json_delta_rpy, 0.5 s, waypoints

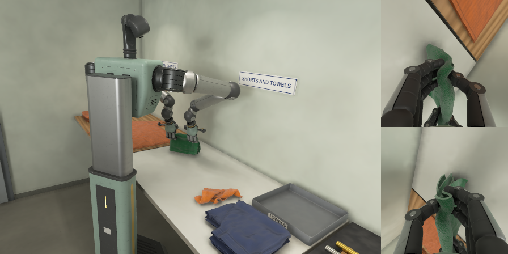R 528 -195 123, 52 1 -85, -85 -4 -52, 8, tips 0 -11 144, 23 8 145, 0 15 147, -23 8 145. L 514 -40 124, 53 1 -85, 85 2 53, 8, tips 0 12 144, 23 -9 145, 0 -14 146, -23 -9 145. Base. Camera -1009 -755 722, 89 35 -30, 37 -93 5

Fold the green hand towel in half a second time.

{"right": {"position": {"x": -35.6, "y": -0.6, "z": -25.7}, "rotation": {"roll": 0.1, "pitch": -0.2, "yaw": 0.0}, "grip": 0.00, "thumb": {"thumb_x": 0.0, "thumb_y": 11.8, "thumb_z": -5.6}, "index": {"index_x": 0.0, "index_y": -2.7, "index_z": -0.9}, "middle": {"middle_x": 0.0, "middle_y": -10.3, "middle_z": -3.1}, "ring": {"ring_x": 0.0, "ring_y": -3.5, "ring_z": -1.0}}, "left": {"position": {"x": -36.2, "y": -0.3, "z": -25.9}, "rotation": {"roll": 0.1, "pitch": 0.0, "yaw": 0.0}, "grip": 0.00, "thumb": {"thumb_x": 0.0, "thumb_y": -10.6, "thumb_z": -4.7}, "index": {"index_x": 0.0, "index_y": 2.7, "index_z": -0.9}, "middle": {"middle_x": 0.0, "middle_y": 7.6, "middle_z": -2.3}, "ring": {"ring_x": 0.0, "ring_y": 3.2, "ring_z": -1.2}}, "base": {"forward": 0.0, "left": 0.1, "turn_left": 0.0}}
